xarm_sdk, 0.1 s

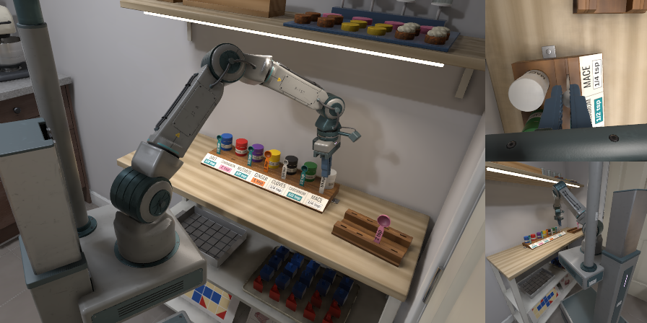R 651 -43 954, 4 -13 -99, -92 -39 1, 8. Base. Camera -134 -684 1544, 50 71 -50, 84 -55 6
arm.set_servo_cartesian([650.7, -43.2, 953.5, 179.3, -8.1, -67.1])
arm.set_gripper_position(64)
base.move(0.0, 0.0, 0.0)

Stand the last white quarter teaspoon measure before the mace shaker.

arm.set_servo_cartesian([649.8, -43.3, 947.4, 179.3, -8.1, -67.1])
arm.set_gripper_position(1)
base.move(0.1, 0.0, 0.0)
